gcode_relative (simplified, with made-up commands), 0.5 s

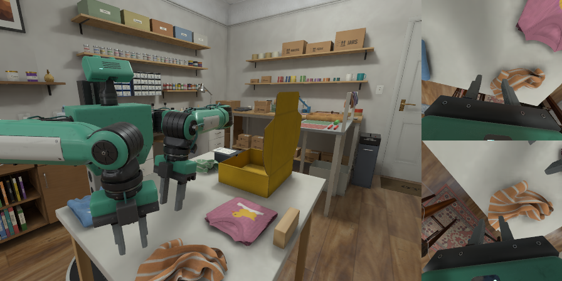R 697 -197 101, -1 4 -100, 34 94 3, 31. L 631 -62 107, 2 -20 -98, 98 21 -2, 44. Base. Camera 1047 -321 401, -69 68 -25, 70 71 0

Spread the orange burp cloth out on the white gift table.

T1 G91 G1 X38.8 Y-0.8 Z-14.1 A-1.7 B-0.4 C8.5 S30.5
T2 G91 G1 X27.3 Y-8.4 Z-17.3 A0.0 B0.1 C-0.1 S46.8
